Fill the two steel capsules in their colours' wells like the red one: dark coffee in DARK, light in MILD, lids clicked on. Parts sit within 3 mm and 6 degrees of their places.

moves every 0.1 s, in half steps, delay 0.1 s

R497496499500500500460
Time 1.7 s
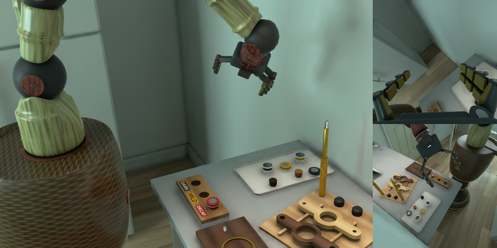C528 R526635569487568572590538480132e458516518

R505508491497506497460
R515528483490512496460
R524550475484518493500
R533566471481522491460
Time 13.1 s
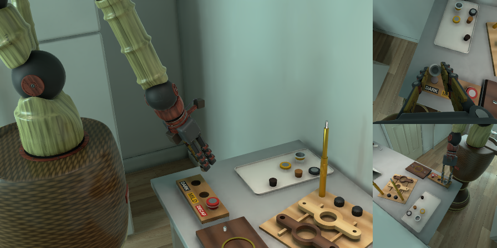C528 R495684542534590528564500423035e428528520

hold
R489500494
R479502487
R473506481
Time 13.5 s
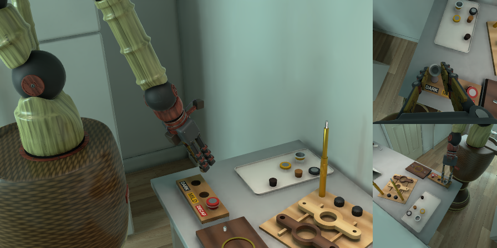C528 R494685541533590529564500423035e427528520

R471510482
R474518485
R482520488
R490516491
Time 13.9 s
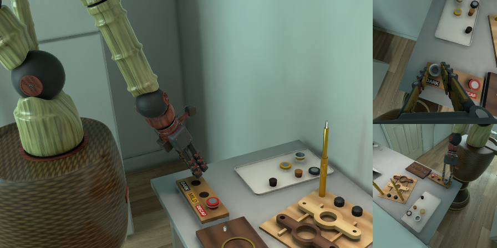C528 R489688538534590529564500423035e424530518

R494514496
R497514497
R497514499
R499512498e512512502
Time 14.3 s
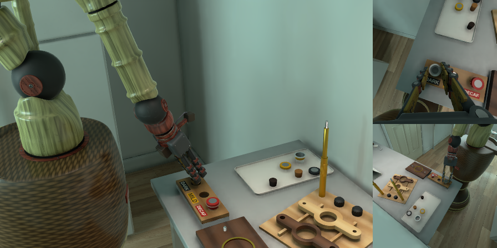C528 R488692537533590529564500423035e424534518

R499510498e517508499
R497508499e515504500
R497504499500500500513e509504501
Re505502502
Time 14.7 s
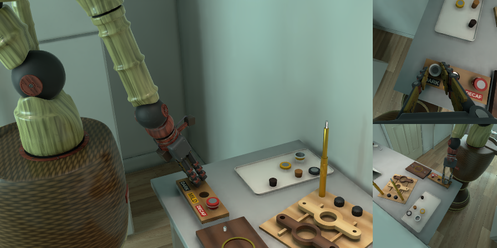C528 R488695537533590528564500423035e426536518

hold
hold
hold
hold
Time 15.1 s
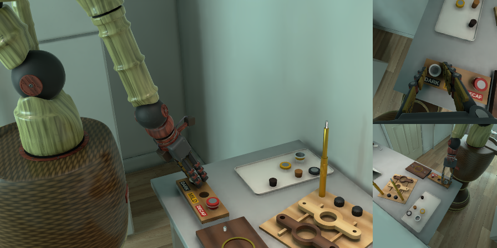C528 R488695537533590528564500423048e426536518

hold
hold
R499478498
R502460499
R525456507
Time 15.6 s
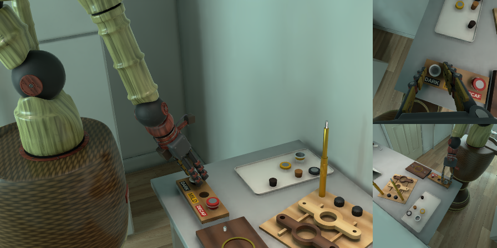C528 R488692537534590528564500423048e426535518

R550462516500500500508
R580474525500498500500
R595484530
R600492532502498499500
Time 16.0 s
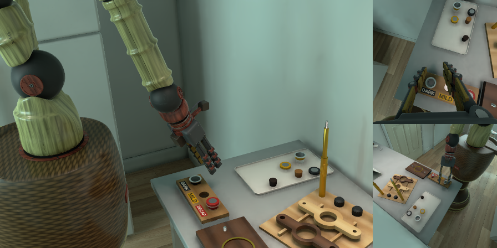C528 R501686542533590528565500424048e433529520

R600492532
R598494533501498497500
R598496533
R599500530501498497500
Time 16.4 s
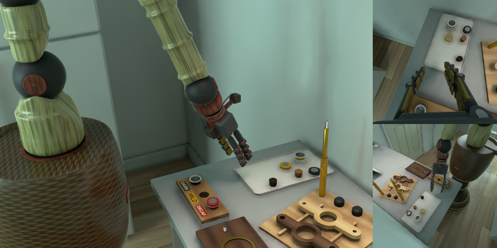C528 R523685549533590529566500425056e451530523

R601502530503498497500
R600502532
R598502533501498497500
R597504531
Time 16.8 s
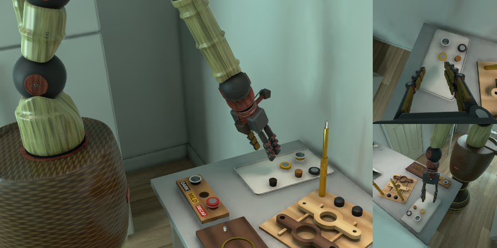C528 R546687557533589531567501426056e467534528

R591508527501498497500
R579508524
R562506520
R545504514501500497500
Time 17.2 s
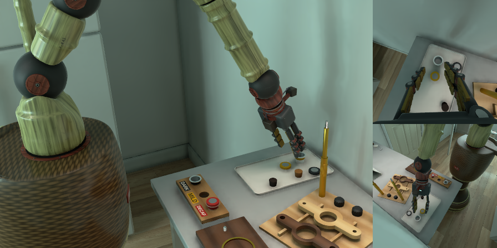C528 R565689563533589531568500427056e481540531

R529502507
R514500503
hold
hold
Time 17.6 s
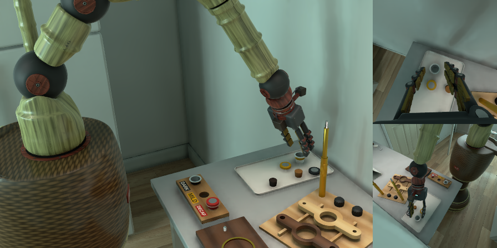C528 R570691565534589531568500427056e486544533

hold
hold
R500510500500500500494
R503522503
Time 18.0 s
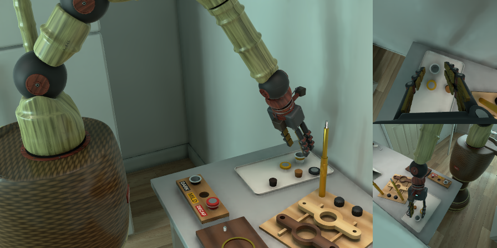C528 R570691565534589531568500427056e486544533

R502530504
R501526502
R497518499
R497510497
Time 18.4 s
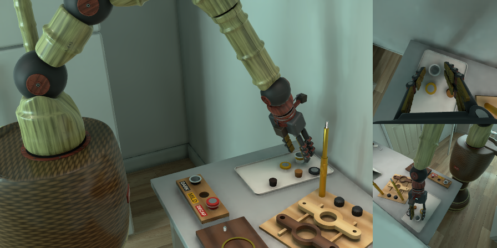C528 R571697566534589531568500427051e488549534

hold
hold
R497498499502500499482
hold
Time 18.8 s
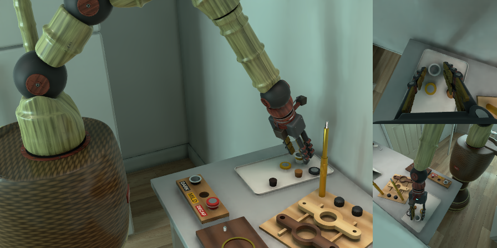C528 R571698566534589531568500427049e488551534

hold
hold
hold
hold
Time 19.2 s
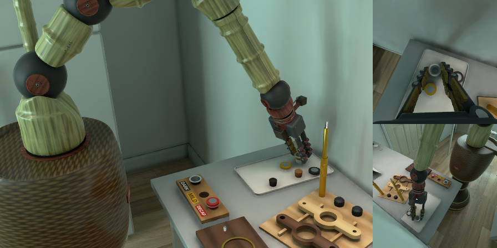C528 R571698566534589532568500427035e488551534

hold
R497480497
R494464496
R483448490
R466444481
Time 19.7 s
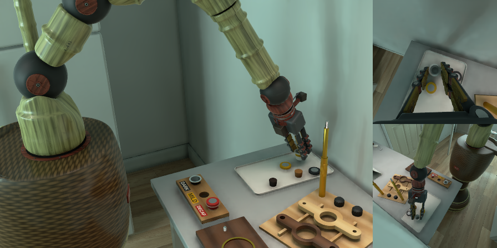C528 R571694566534589532568500427035e487548533

R443450467500502500500
R421462455500504500500
R407474448500506500500
R406480446500508500500
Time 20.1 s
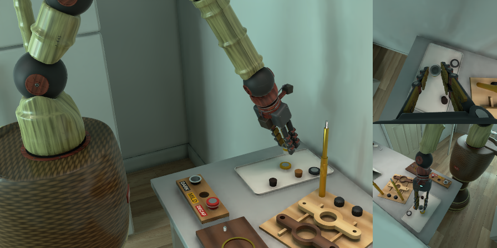C528 R558685558535588531566500425035e477537529

R404488446500508500500
R406492446500508500500
R404496446499508503500
R406496446499508503500
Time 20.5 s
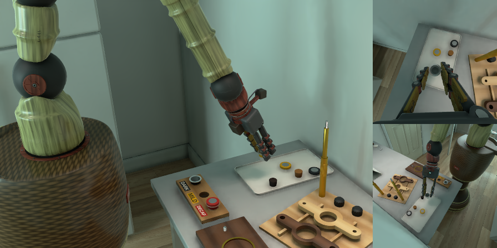C528 R537682547538588529561500421035e461531523

R406498446499508503500
R406500446500508500500
R407502448500508500500
R410504450501508502500
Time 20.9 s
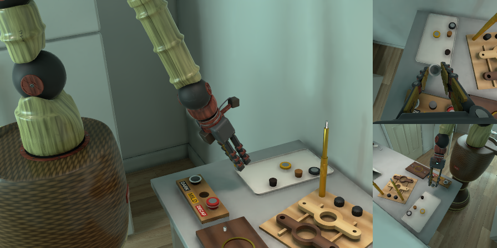C528 R517683535539588527557500418035e445529518

R424504458499508503500
R440506464498508501500
R456506473498506501500
R469504483
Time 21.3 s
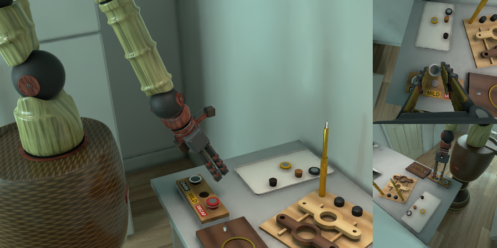C528 R502684527540588524552500414035e431529515

R485500491501502502500
hold
hold
R497498499
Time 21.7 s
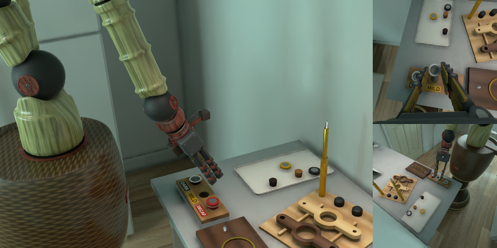C528 R500685525540588524551500414035e429529514

hold
hold
hold
R491500495
R481502491
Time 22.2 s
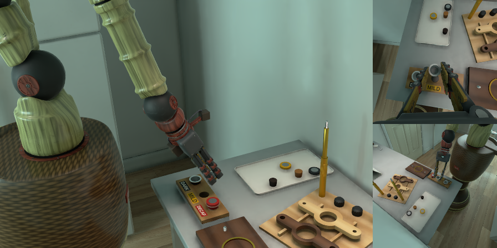C528 R500685525540589524551500414035e429529514

R473506487
R475512487
R478518489
R486518493
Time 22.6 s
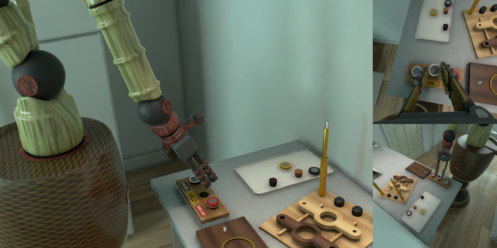C528 R495687523540589524551500414035e427530513

R491516495
R495514498
R497512499e511514500
R497514499e516510498
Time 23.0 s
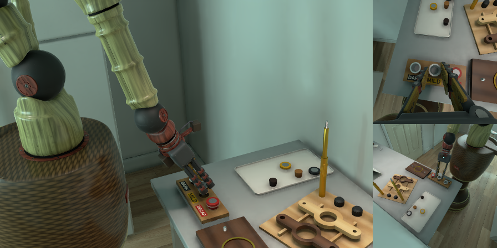C528 R493691522540589524551500414035e427533513

R497512499e518510497
R499510498e518508497
R499506498e514506498
R497504499499500498513e511504500
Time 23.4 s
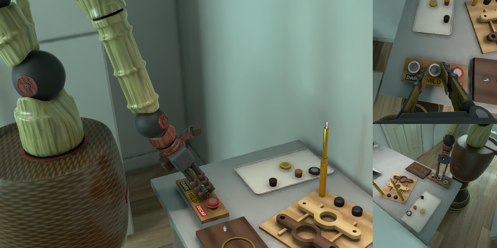C528 R493694522540589524551500414035e430535512

Re506502500
R497498499500500500500
hold
hold
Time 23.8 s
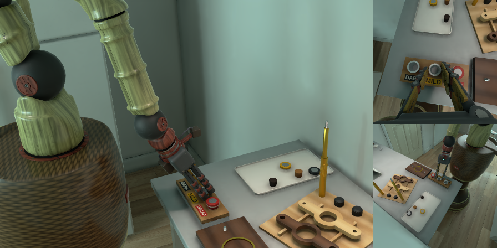C528 R493695522540588524551500414041e431536512

hold
hold
hold
R500478500
R504460500
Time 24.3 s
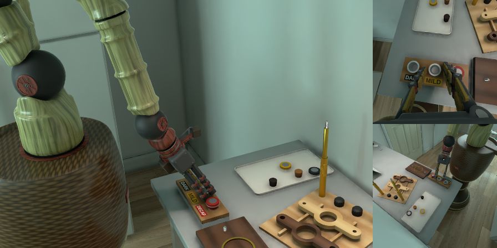C528 R493695522540589524551500414048e431536512

R526456506499498503500
R552464515498496505496
R581478523496496506500
R596492528496496506500
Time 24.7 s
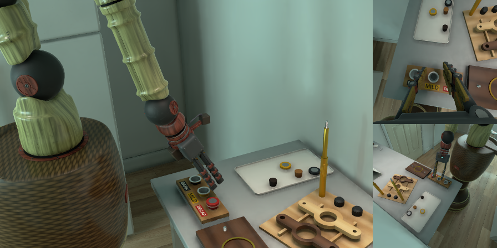C528 R501687524538590523552500415048e435529513

R602500527496496506500
R602502527496496506500e587514518
R598504529496496506500
R593506526496496506500
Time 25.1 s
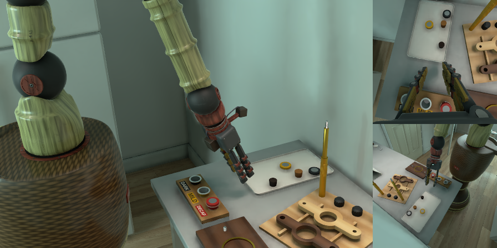C528 R524688531532593521555500416044e455529516

R583512522498496505500e582524516
R570512519497496503500
R548508511
R531506507498498501500
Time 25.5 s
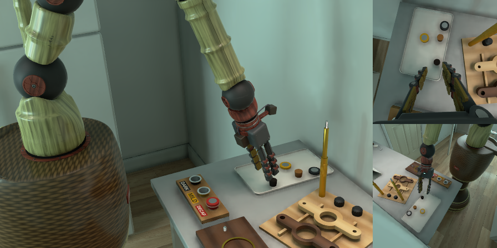C528 R541691536527594519557500418044e473532520

R517502504
hold
hold
hold
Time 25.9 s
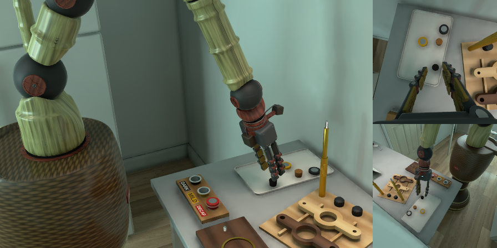C528 R544692537526595519558500418044e477533521

hold
hold
R502512499502500499492
R504526500
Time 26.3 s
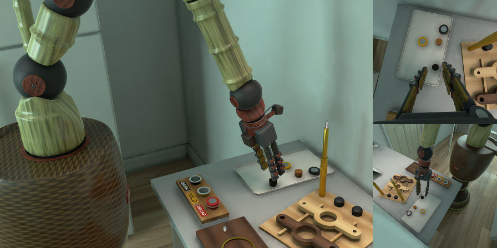C528 R544692537527595519558500418044e477533521

R504530498
R502526499
R497520499
R497512499
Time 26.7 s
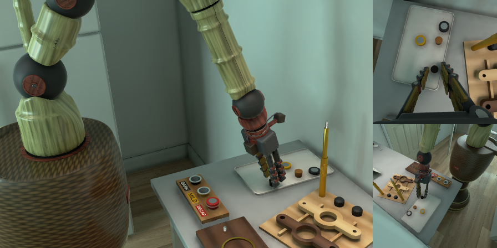C528 R546699537526594519558501418036e480539521

hold
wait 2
R497498499500500500485
hold
hold
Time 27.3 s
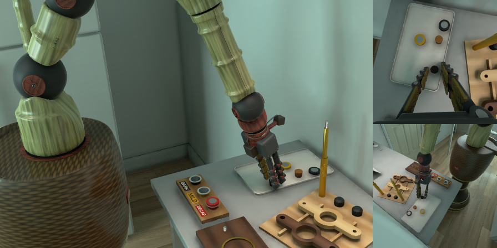C528 R546700537527594519558500418036e480541521

hold
hold
hold
hold
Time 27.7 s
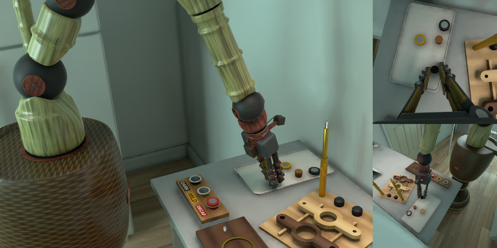C528 R546700537527594519558500418023e480541521

hold
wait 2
R497482499
R493464499
R483446501
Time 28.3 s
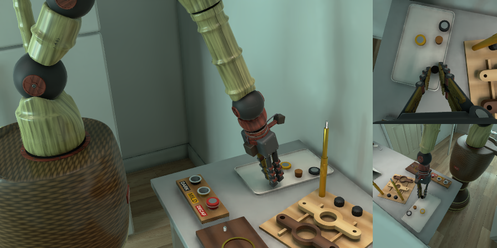C528 R546698537527594519558500418022e480540521

R463442500498498501500
R434446503497498503500
R405458507497496503500
R391474508497496503500
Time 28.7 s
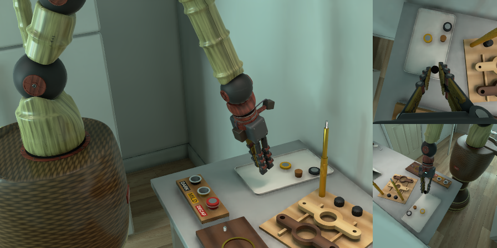C528 R535687538525595518559500419022e472529522

R387484510498496505500
R389494509498496505500
R396500506498496505500
R409504505498494505500
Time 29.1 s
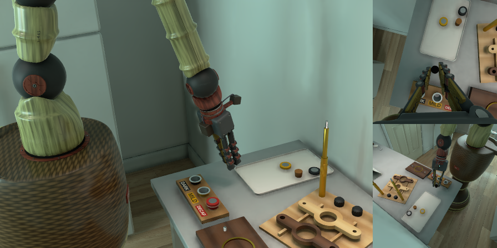C528 R512684540523596517561499421022e457522524

R426506505498494505500
R445508503498496505500
R462508503
R480504499
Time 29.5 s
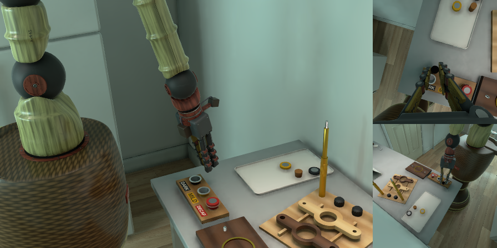C528 R498686541520597516563500423022e448521525

hold
hold
hold
hold
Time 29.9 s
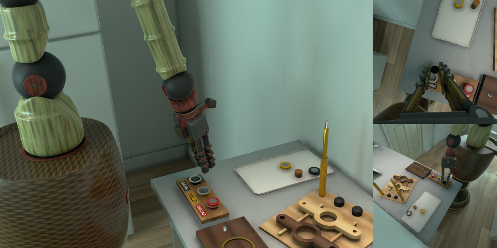C528 R496686541519597516563500423022e447522525

R487498495
R474500489
R466502486500500500500
R467506488
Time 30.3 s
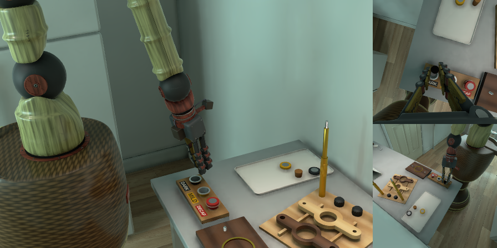C528 R493687540519597516563500423022e445522524

R475510491
R484512493
R492512497
R497514497
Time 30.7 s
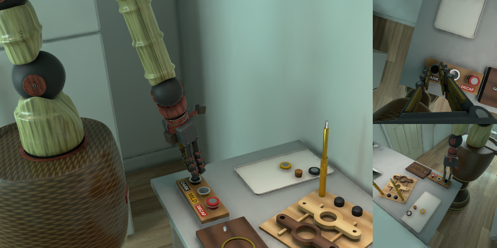C528 R489689538519597516564500423022e441524523

R499512498
R497510497
R497506499
R497502499500500500510
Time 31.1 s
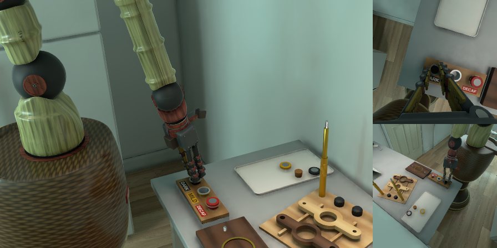C528 R489693538519597515564500423022e441527523

hold
hold
hold
hold
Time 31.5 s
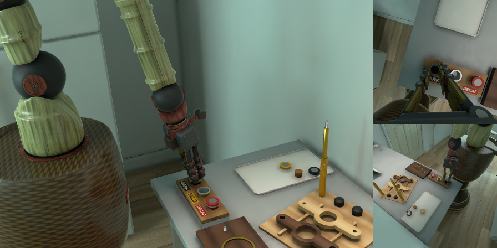C528 R488693538519597515564500423022e441528523

hold
hold
hold
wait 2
R498478496
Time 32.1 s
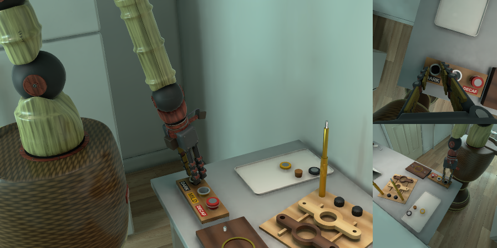C528 R488693538519597515564500423032e441528523

R504460498
R529458501
R558468504502500499511
R587480507
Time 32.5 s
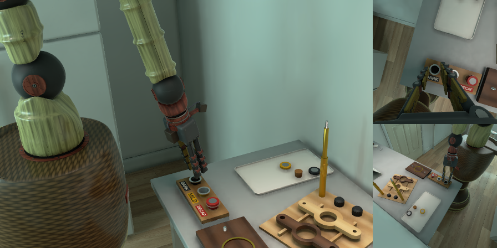C528 R491687538519597515564500423032e442522523

R601490508503502497500
R608498510
R608498510504502494500
R608500510504502494500
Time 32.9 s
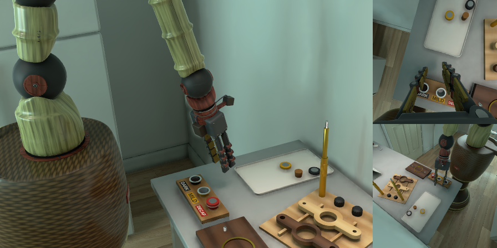C528 R512685541520597517563500422043e459521525

R609500507504502494500
R610504509504502494500
R610508509504502494500
R606508510502502495500
